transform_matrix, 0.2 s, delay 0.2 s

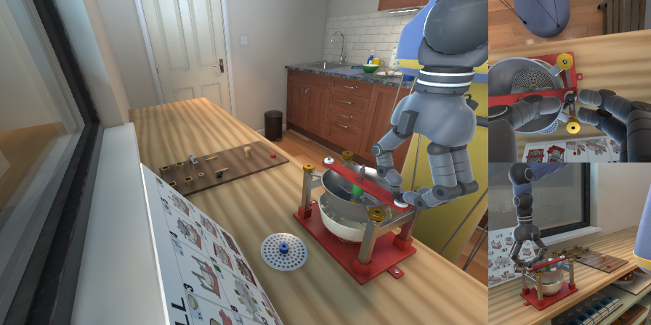R 620 124 187, 0 0 -100, 30 95 0, 24, tips 0 -24 158, 15 22 160, -15 23 160. Base. Camera 1030 261 455, -44 -75 -49, -84 54 -6
matrix: -0.953 0.303 -0.002 0.620 0.303 0.953 0.000 0.124 0.002 0.000 -1.000 0.187; gripper: 0.024; thumb: 0.000 -0.024 0.158; index: 0.015 0.022 0.160; middle: -0.015 0.023 0.160
base: 0.000 0.000 0.000

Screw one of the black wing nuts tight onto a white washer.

matrix: -0.871 -0.491 -0.003 0.621 -0.491 0.871 0.003 0.123 0.001 0.004 -1.000 0.188; gripper: 0.025; thumb: 0.000 -0.025 0.159; index: 0.015 0.023 0.160
